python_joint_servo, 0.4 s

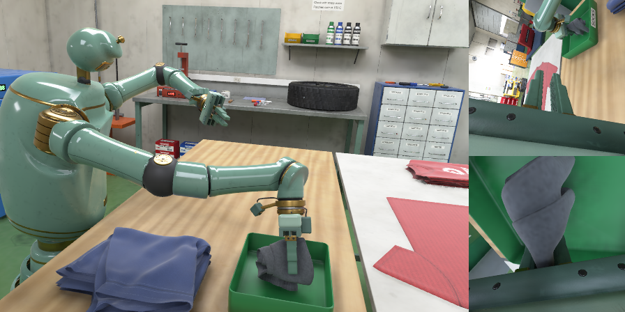R joints 88 38 -66 45 86 -114 -116, 646 -504 60, 0 -40 -91, 39 84 -37, 15. L joints 130 38 -115 111 -160 -4 -169, 549 -21 303, 34 -91 -24, -28 15 -95, 12. Torso joints 230. Base. Camera 368 -1188 525, 18 94 -28, 98 -17 5
right.servo_j([1.535, 0.668, -1.160, 0.792, 1.496, -1.992, -2.022])
right.gripper.move(0.015)
left.servo_j([2.263, 0.671, -2.005, 1.941, -2.801, -0.068, -2.955])
left.gripper.move(0.012)
torso.move(0.230)
base.move(0.000, 0.000, 0.000)

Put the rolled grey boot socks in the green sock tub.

right.servo_j([1.522, 0.611, -1.129, 0.739, 1.517, -1.946, -2.050])
right.gripper.move(0.012)
left.gripper.move(0.013)
